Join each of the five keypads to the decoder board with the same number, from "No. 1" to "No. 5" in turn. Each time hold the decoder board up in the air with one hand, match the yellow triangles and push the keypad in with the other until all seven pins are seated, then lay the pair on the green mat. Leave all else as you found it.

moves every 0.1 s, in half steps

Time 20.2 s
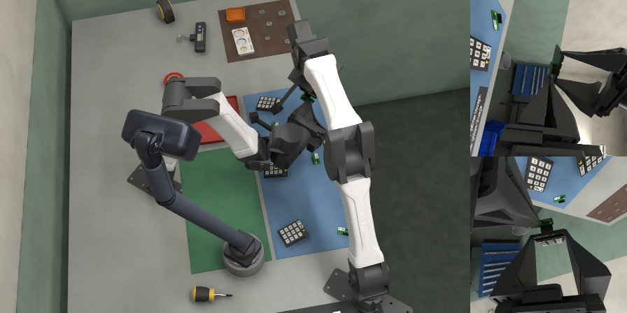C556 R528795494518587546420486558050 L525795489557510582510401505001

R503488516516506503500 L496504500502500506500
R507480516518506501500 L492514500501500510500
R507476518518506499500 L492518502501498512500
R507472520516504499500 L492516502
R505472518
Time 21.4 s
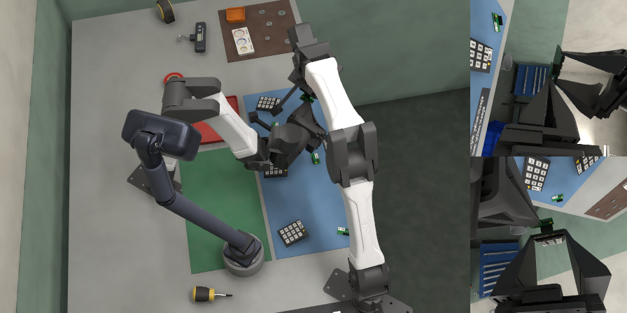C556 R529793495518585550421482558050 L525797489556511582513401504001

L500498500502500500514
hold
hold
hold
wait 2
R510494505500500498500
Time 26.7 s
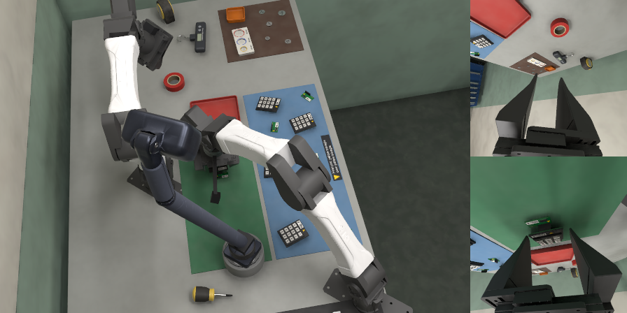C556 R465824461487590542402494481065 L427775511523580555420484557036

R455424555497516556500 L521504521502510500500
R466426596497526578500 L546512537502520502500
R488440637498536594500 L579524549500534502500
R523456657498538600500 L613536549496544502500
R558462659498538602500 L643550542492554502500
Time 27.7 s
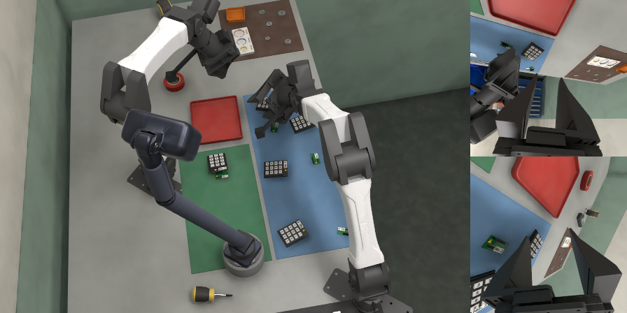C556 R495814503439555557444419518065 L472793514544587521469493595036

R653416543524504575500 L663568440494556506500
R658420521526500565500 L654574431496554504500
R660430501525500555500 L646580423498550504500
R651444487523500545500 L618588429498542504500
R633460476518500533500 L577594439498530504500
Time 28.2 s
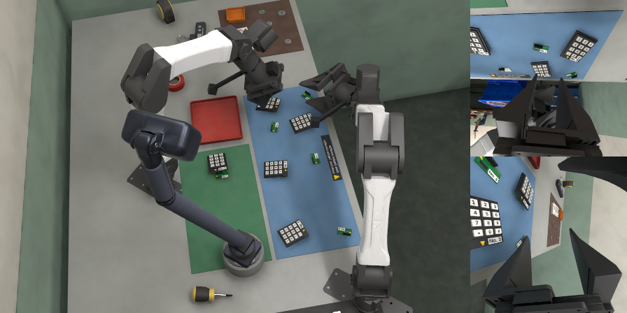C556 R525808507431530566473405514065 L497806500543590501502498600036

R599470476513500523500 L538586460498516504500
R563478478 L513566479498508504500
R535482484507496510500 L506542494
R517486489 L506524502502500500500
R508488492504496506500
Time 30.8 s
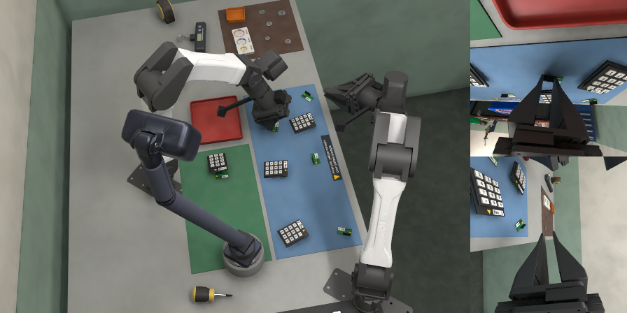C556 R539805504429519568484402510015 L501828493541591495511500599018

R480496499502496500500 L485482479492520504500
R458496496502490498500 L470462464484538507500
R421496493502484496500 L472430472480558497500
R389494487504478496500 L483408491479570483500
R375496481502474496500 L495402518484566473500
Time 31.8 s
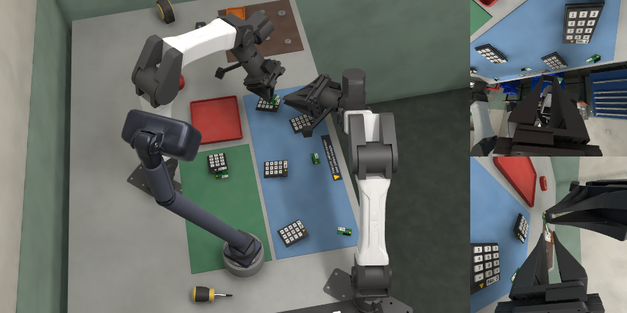C556 R512804499417519552481402505015 L500807501549583473549499587018

R494498500
hold
L500498494
hold
R498498502502500498500
R490502507502496500500 L502500496498502498500
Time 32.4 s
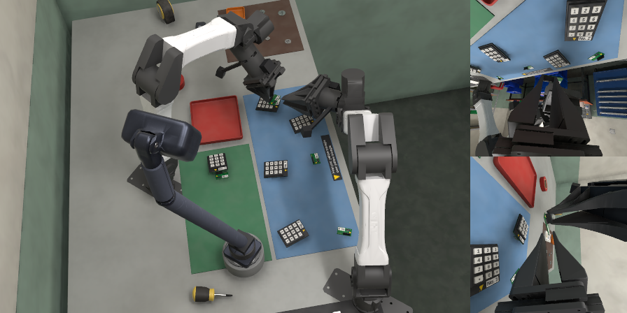C556 R511804499417519552481402505015 L500806501549582471551500586018

R481504511504492500500
R475510516504492500500
R475514512502490500500
R480512507
hold
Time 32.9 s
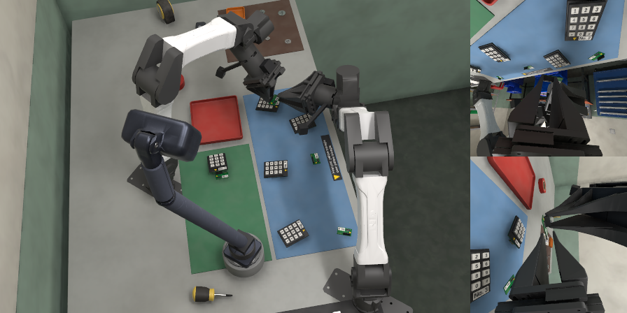C556 R508805502415517550481402501015 L500806501549582471551500586018

hold
hold
hold
R498506498500498500485
hold
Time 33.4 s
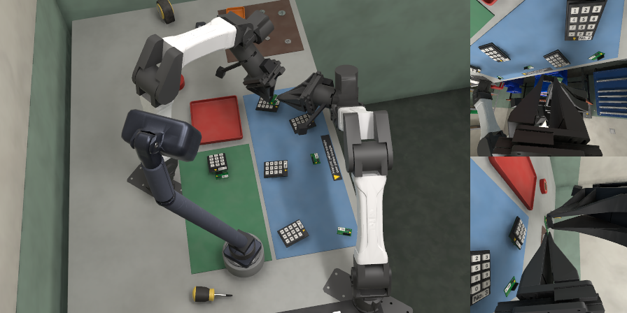C556 R507806502415518549480402502001 L500806501549582471551500586018

hold
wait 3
L502500498498502498540
L502500498498502498540
L502500498498502498540
L502500498498502498524
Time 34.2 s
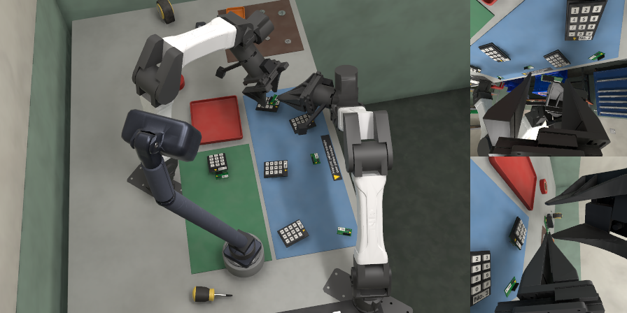C556 R507806502415518549480402502001 L500806501549582471551500586060

hold
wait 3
R506492498504502500500 L502494506500498498500
R522474499508508498500 L505482522504492494500
R544450493514516497500 L511492547506478492500
R565422486520522495500 L520518573504462492500
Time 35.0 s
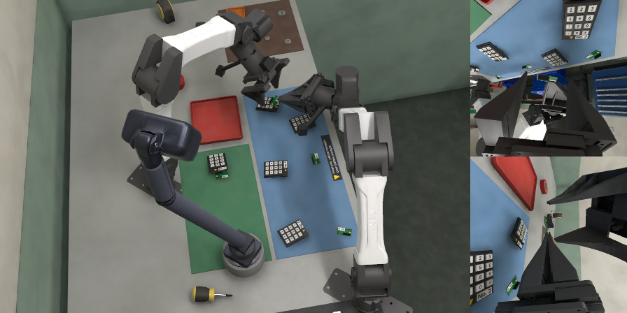C556 R509804501416518551480402502001 L500805503551582473549498587067

R579412477522526495500 L525552579500454494500
R578414467520526495500 L526582567496456498500
R566430464516522495500 L519584547494462500500
R548450471512516495500 L516568531496472500500
R533468480510512497500 L511544521498480500500
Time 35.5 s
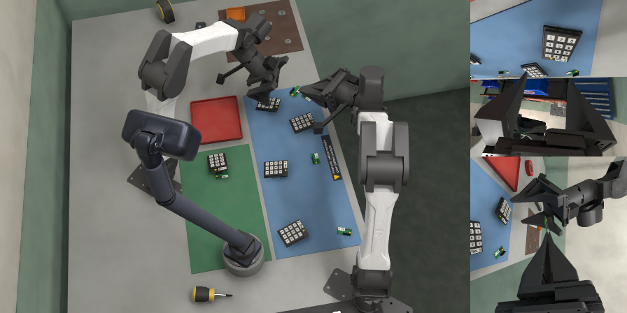C556 R522790495424515564478402496001 L502817511555581481529503596067

R517482489 L509524517
R510490495 L507512514
hold
hold
hold
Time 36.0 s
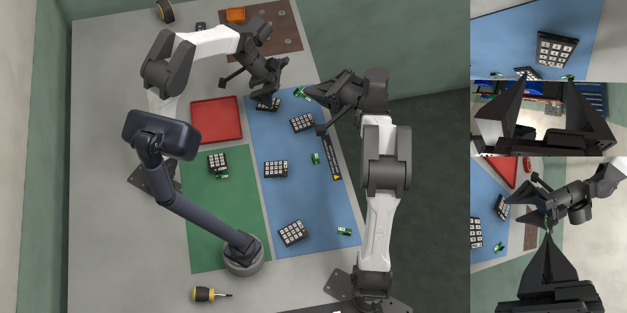C556 R524789493426514566478403496001 L503820513557580483525503597067

hold
L503518510502496500500
L505532514504496498500
L503544512502496500500
L500548508502496502500
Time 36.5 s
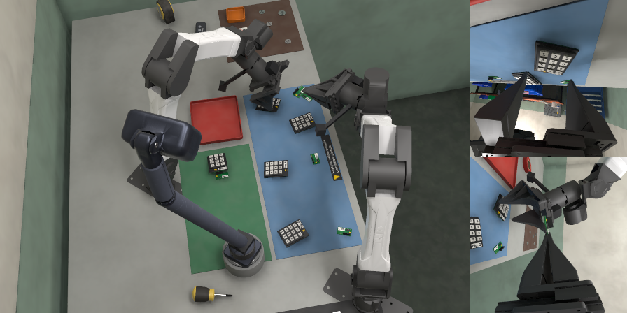C556 R524789493426514566478403495001 L503824513557581483524503597067

L500540508
L498530506500498502500
hold
L500508506
hold
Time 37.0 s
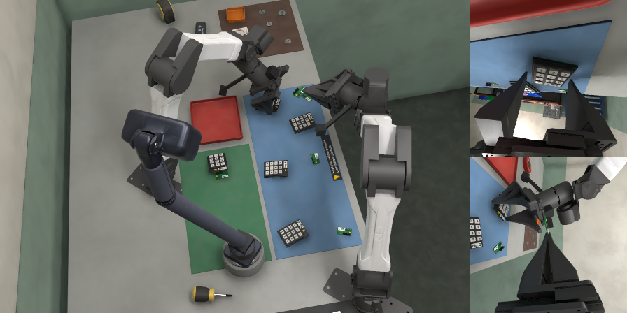C556 R524789493426514566478403495001 L503828513556581483524504597067

L500502504502498500500
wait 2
L500502504502498500460
L500502504502498500460
L500502504502498500460
L500502504502498500490
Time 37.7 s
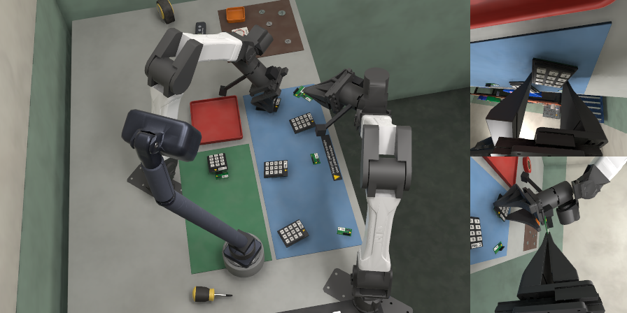C556 R524789493426514566478403495001 L503828513556581483524504597050

R500496502 L498498502500500502490
R490504501502498500500 L487482485494504504490
R476518501500492502500 L476462465488512507500
R460544500496488504500 L471428444488524505500
R446568499490484505500 L472396426490538497500
R440576496486482505500 L477370413497546488500
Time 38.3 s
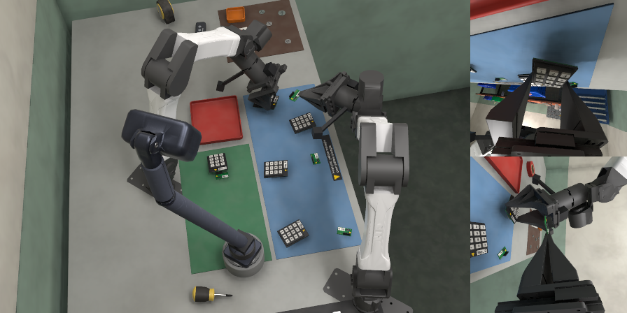C556 R520794493423515562479402497001 L501821510555581479530505595050

R444570493488484505500 L482362407503550482500
R456554495490488503500 L490384406505546480500
R470534494494492502500 L495418416505536484500
R482516497498494502500 L498464436
L504494460
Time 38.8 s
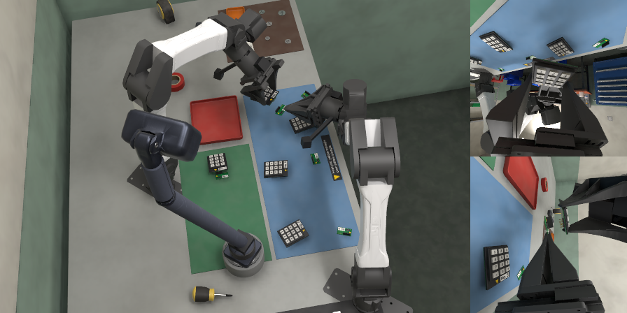C556 R512805492419519555480402503001 L500800496557576470552495586050

R496502500 L503510478500506500500
L506510492
L506506498
hold
hold
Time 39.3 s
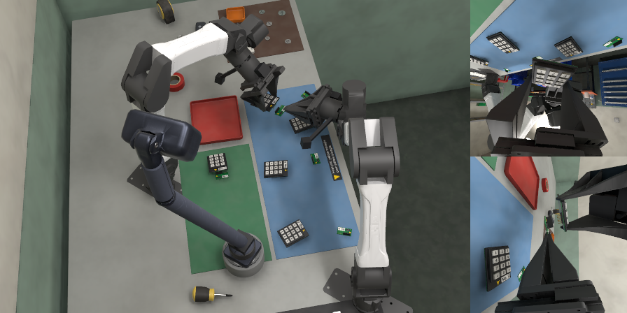C556 R511806492419518555480402503001 L500802493555577467554497584050

hold
L506500504502500500500
L508502504
L510502503
L510502503
L508502504
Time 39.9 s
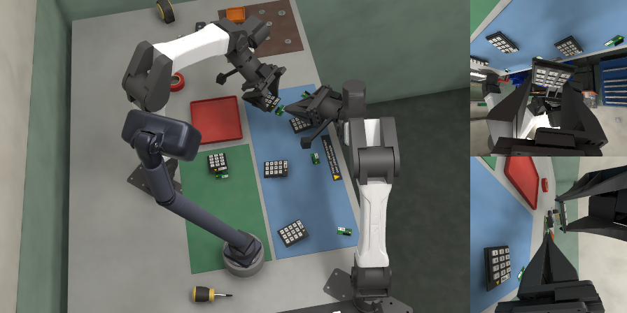C556 R511806492419518555480402503001 L501802493555576467555497584050

hold
hold
L502502506500498502500
hold
hold
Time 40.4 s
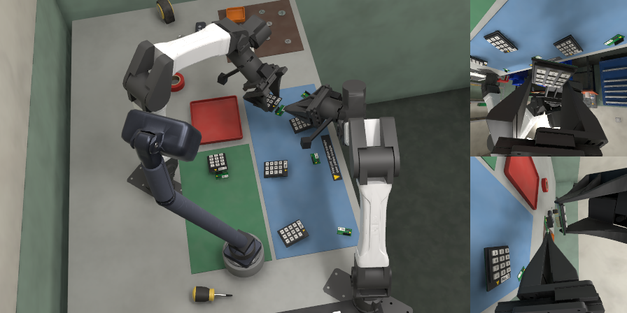C556 R511806492419518555480402503001 L502803493555576467555496584050

L500504504
L498508504
L498510504
L500510504
L500510504
L500510504
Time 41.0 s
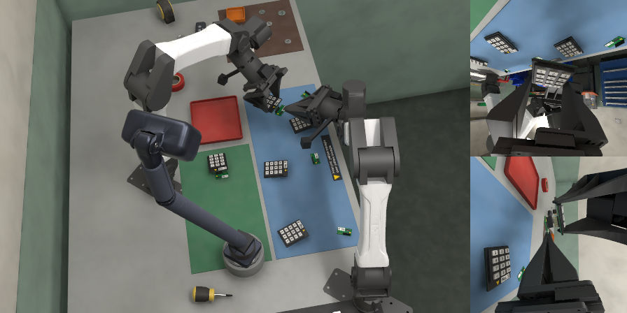C556 R511806492419518555480402503001 L502804493555577467555497584050

L500508504
L504504504502498500500
L502504504
hold
R498492498 L500504504
R496478498506496504500 L494508504502500504500
R494460498512492507500 L490512505502500506500
R490448497517490509500 L490516509504500508500
R488436495521488511500 L491522513506498506500
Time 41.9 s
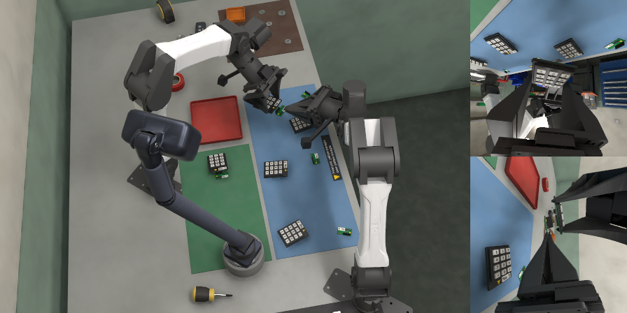C556 R511805492419518555480402502001 L502804493555577467554498584050

R486424493525486511500 L487530513506498508500
R483414491529484512500 L483536511507496510500
R483408491531482512500 L479538509507496512500
R483404491533482514500 L474536508507496514500
R483404491
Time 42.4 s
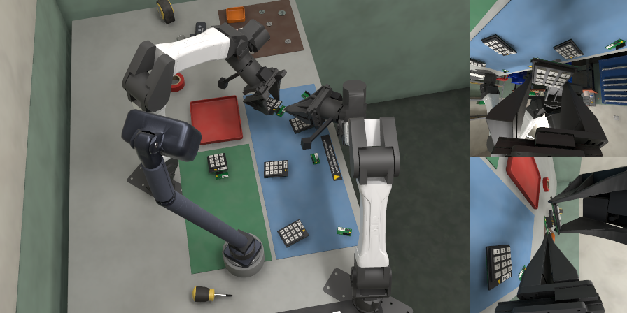C556 R511805492419518555479402501001 L502806493557575467554497584050

R483404491531482514500
hold
hold
R492450494514492507500 L482516497499498516500
R498488500502498502500 L489506489493500512500
R502510500496502500500 L497498488493500510500
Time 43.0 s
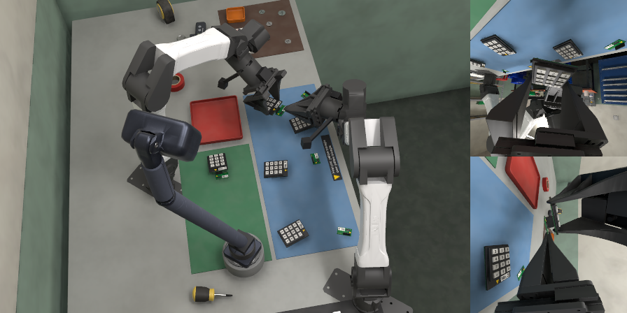C556 R511805492419518555479402501001 L502807493557575467554497584050

R504522502492504498500 L503492490494502504500
R506526500490506499500 L508488496496500500500
R506526500 L510486497498500496500
R504522500 L510486499
R502518500494502498500 L510488499500500496500
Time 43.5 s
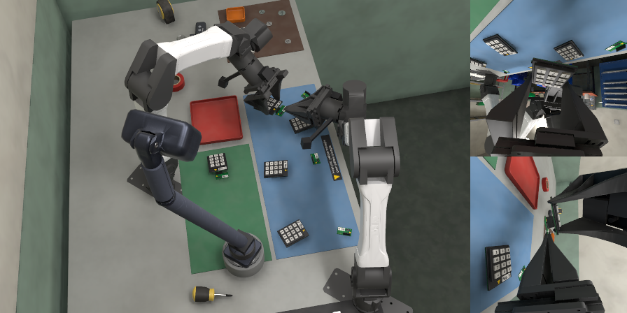C556 R512806492419519556479402503001 L502806493555576466554498584050

R500508498496500500500 L506494500500500498500
R500500498498500500500 L502500500500500500500
R500498498 L500502500
hold
R500500498498500500500
L502500498500500500500
hold
L502500500
R500500498498500500514
hold
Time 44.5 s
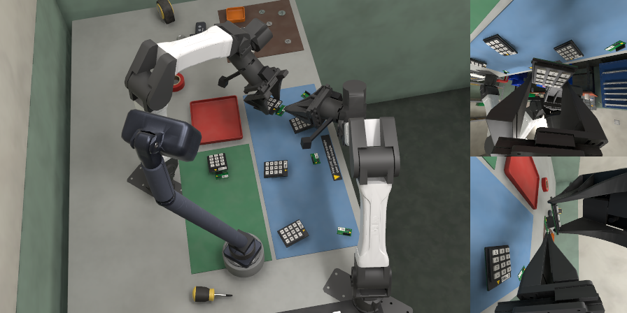C556 R512806492419518556480402502001 L502806493555577466554498584050

hold
hold
R502504496496500500500
R515522487490504493500
R533540474479510481500 L500500500
R547556451468518462500 L494502496498502498500
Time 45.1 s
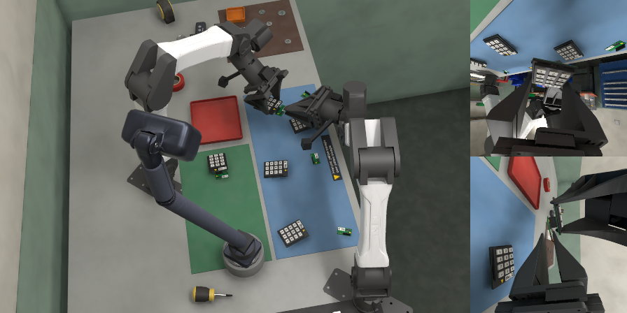C556 R513807491420521556478403505015 L502806493555577466554498584050

R556562429459526442500 L489504489498508498500
R555564389449522423500 L497506456498516496500
R555562348445514409500 L509508417498526496500
R561558310442502403500 L514510371496536496500
R567554278438490403500 L516512339496544496500
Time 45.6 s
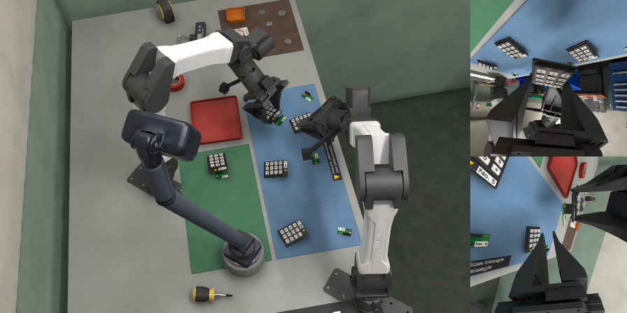C556 R520809476440556558447419525015 L502808483550577460562499578050

R578550261436482408500 L506514323496548496500
R584540255437474412500 L491516318496550498500
R589528252437468418500 L473520321494550498500
R594514256439464423500 L460522326496552498500
R593500270444464431500 L448526335496552496500
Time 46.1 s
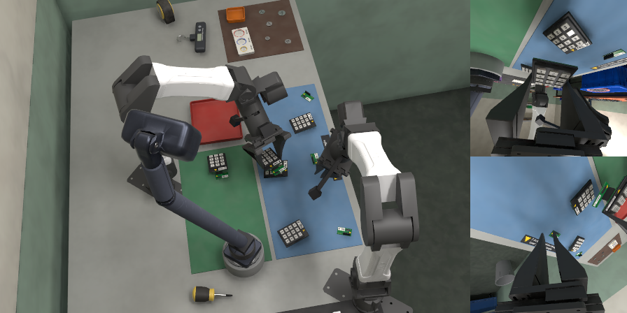C556 R531812439471590532414461534015 L498812449533576444585501552050

R588488290448464441500 L443530345496552494500
R574482325457468452500 L440544369496546494500
R562482360466472462500 L442556395496538496500
R544486399474478473500 L452562433498526500500
R532490430483484481500 L470558464498514502500
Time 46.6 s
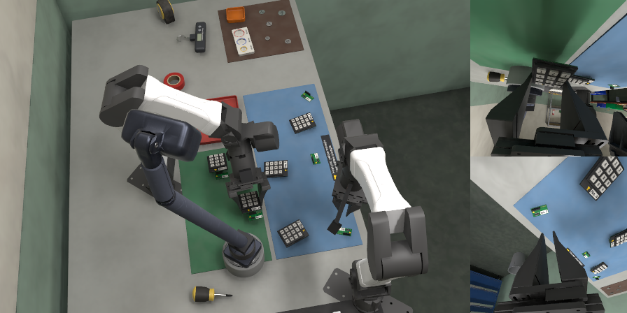C556 R542810412493599509403491523015 L484821425512576436597504523050

L487544485498504502500
R515496475 L498530494
R509498485 L504516498
hold
hold
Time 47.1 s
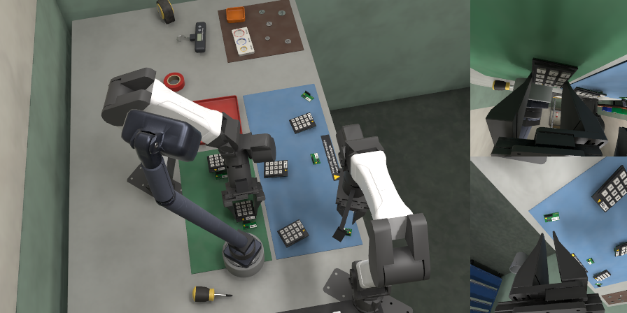C556 R544809407497600505402497520015 L482827423510576435598506521050

hold
R501516514506498500521 L506502498498500498515
R498532528512500501500 L502498498498498500500
R497550524510500501500 L482484501501494512500
R499558516506500500500 L464464504500486526500
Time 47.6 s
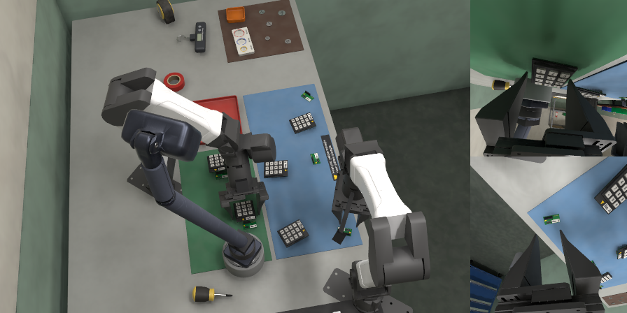C556 R544813407497600506402496520036 L482826423510576435597506522065

R500552508 L465444510496468538500
R500540504502500500500 L471434514491448549500
R500524504 L473446520488428561500
R500514506502500500500 L471462522482414573500
L473474524479406579500
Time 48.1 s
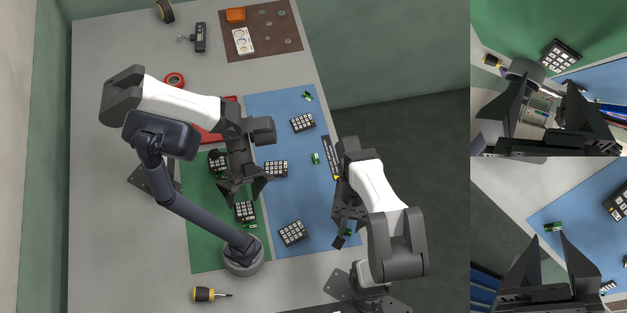C556 R544819407497600505402496520036 L480817428512575435581530551065

L479476521477402584500
L489472519475400582500
R500502502 L495468516473400582500
L501466516469400582500
L505464518467400582500
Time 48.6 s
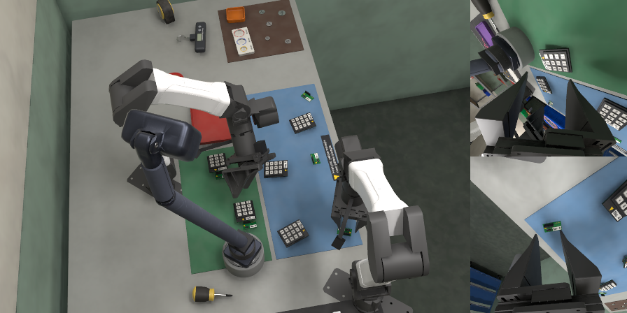C556 R544819407497600506402496520036 L480814434517573434521562575065

L507464520467400580500
L509462521465402580500
L509464521465402582500
L509464523463404582500
L510466525461404582500
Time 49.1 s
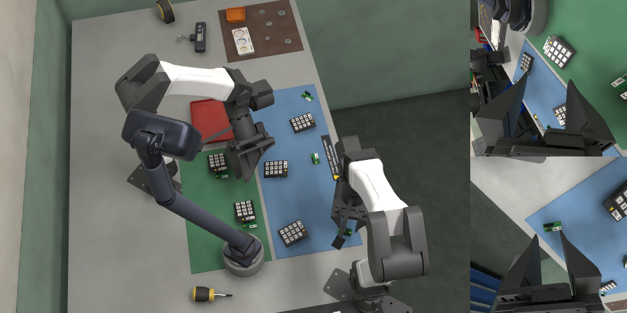C556 R544819407497600505402496520036 L482809440524571433452568555065

L512466529457404583500
L514468533455404583500
L516470537453406581500
L518472541453406581500
L519474545451406579500
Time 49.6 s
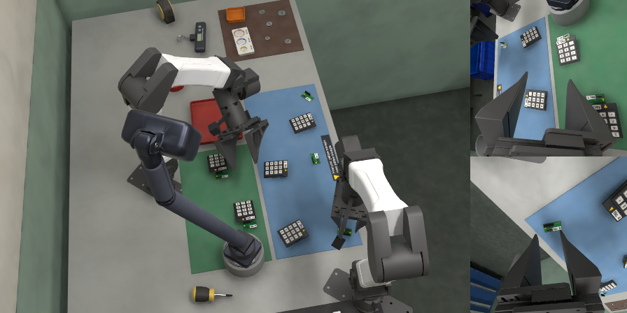C556 R544819407497600505402496520036 L484805448531567433410543501065

L519478553447406579500
L517480557444408577500
L516484563442408578500
L514486565440410576500
L508490570438410576500
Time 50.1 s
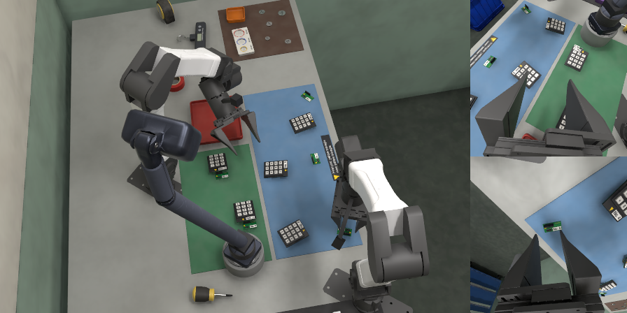C556 R544819407497600506402496520036 L486804460540562433416496446065

L504494572436412574500
L498498574436414570500
L492502573438420562500
L490504565445430551500
L489504557452442541500
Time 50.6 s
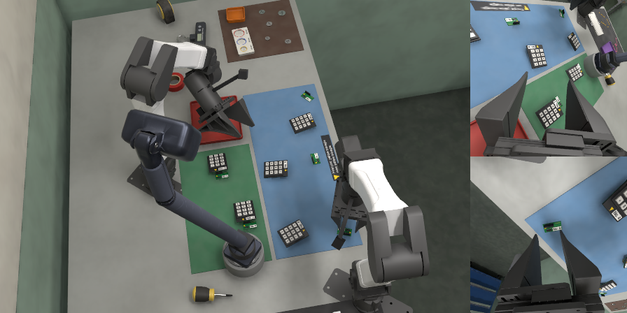C556 R544819407497600506402496520036 L484805473550557435458450424065

L492502541464458528500
L496500526475472520500
L499498514483482511500
L500496508
hold
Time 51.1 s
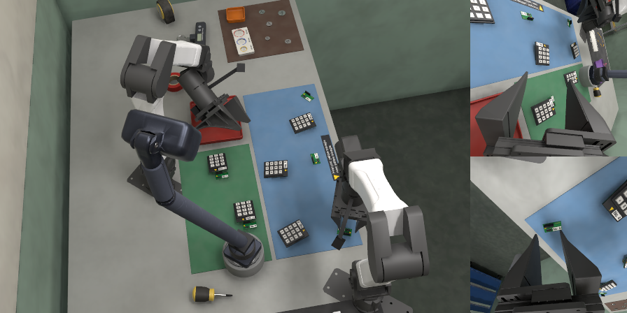C556 R544819407497600506402496520036 L483805478554555436475438426065

hold
hold
hold
R501516512506500500500
R499530518508500500500
R501542514506502498500
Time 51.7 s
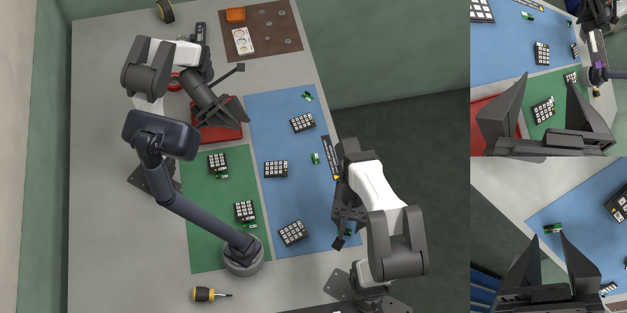C556 R544822407497600506402496520036 L483805478554555436476437426065

R503544510504502498500
R502538504502502498500
R502526502
hold
hold
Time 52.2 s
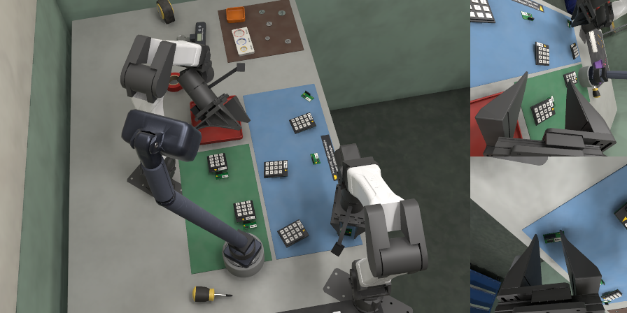C556 R544827407498600505402497520036 L483805478554555436476437426065

R502504506502502498500
hold
hold
R502502502502502498464 L502496502496496500460
L502496502496496500460
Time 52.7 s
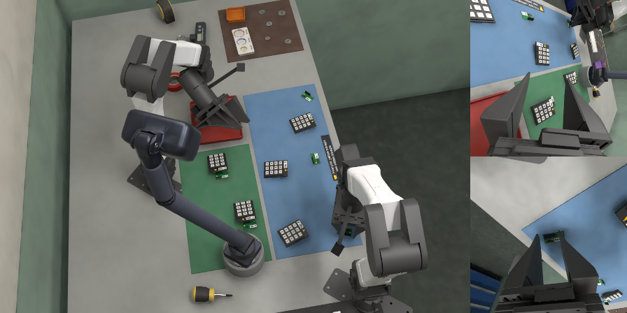C556 R544827407498600506402497520020 L483805478554555436476437426047

L502496502496496500460
L502496500496498500480
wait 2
R502498504 L502498500
R510484503500498494500 L500502502500498502500
R519468511501492488500 L500506502502500502500
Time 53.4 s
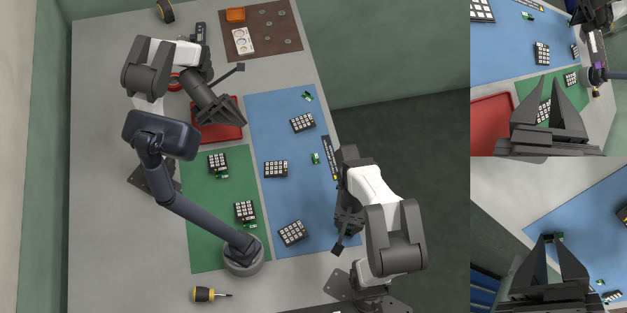C556 R544827407498600506402497520017 L483805478554555436476437426015

R523450553513482475500 L498506502
R524442597526468464500
R509446644537456454500 L498506502
R490452675545450449500
R465456692549448447500
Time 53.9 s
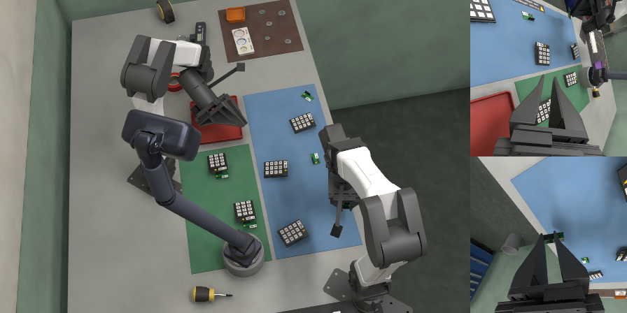C556 R544818424512597520401511503017 L483805478554555436476437426015

R444456698553450449500
R425454691555454449500
R408452680555458451500
R391450663555462455500
R375450648556466457500
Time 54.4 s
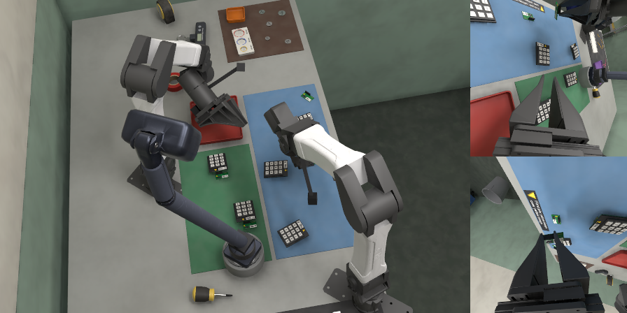C556 R528812455524582552410539481017 L483805478554555436476437426015

R361454624554470463500
R356460601550472467500
R364468574543476475500
R383476551533482482500
R416482533525488486500
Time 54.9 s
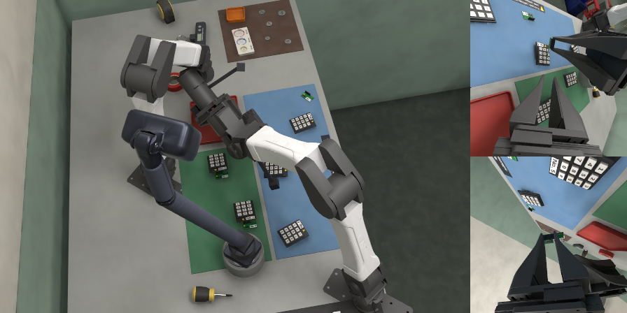C556 R500807472523561576422559477017 L483805478554555436476437426015

R445488521
R471490514512498493500
R487492511
R494494508506500496500
R500496506
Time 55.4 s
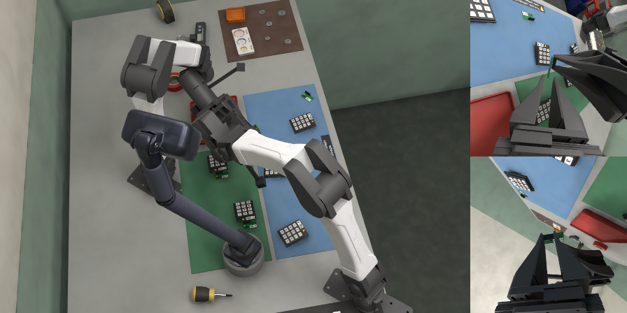C556 R493806474523555580425562478017 L483805478554555436476437426015

hold
hold
L510508497504500502500
L522512493
L525514488504500502500
